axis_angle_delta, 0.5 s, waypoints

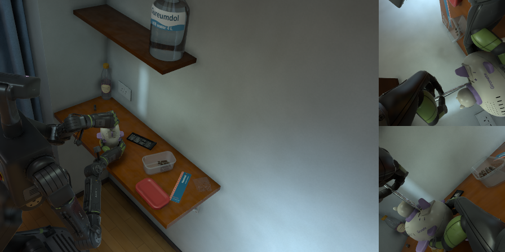R 458 16 80, 45 88 -11, 89 -46 -3, 73, tips 16 3 125, 21 92 126, 4 90 125, -12 85 121, -28 104 102. L 475 28 224, 82 53 -23, -54 84 1, 0, tips 16 -36 106, 19 -52 108, 7 -45 62, -10 -43 56, -22 -42 50. Base. Camera -287 -1063 1271, 61 49 -62, 71 -69 14

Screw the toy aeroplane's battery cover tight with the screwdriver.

right position: 0.1 0.1 -0.1; rotation: -0.69 0.10 -0.71 0.1; gripper: 5.8; thumb: 0.2 5.4 -1.3; index: -0.1 -3.7 -0.5; middle: 0.1 -2.0 -0.3; ring: 0.0 0.0 0.0; little: 0.0 0.1 -0.1
left position: 0.2 -0.2 -0.7; rotation: -0.06 0.00 -1.00 34.9; thumb: 0.4 -1.9 -1.0; index: 0.5 2.0 -1.7; middle: 0.0 0.0 0.0; ring: 0.0 0.0 0.0; little: 0.0 0.0 0.0
base: 0.0 0.0 0.0
